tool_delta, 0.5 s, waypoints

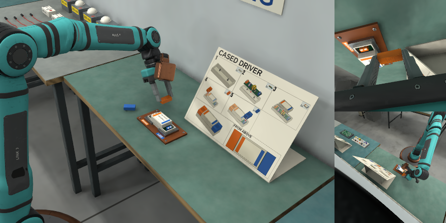R -1 744 1157, 30 87 -40, 80 -1 60, 45. Camera 823, 1 58 82, 100 -1 0

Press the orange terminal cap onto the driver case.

R505438519501500501490
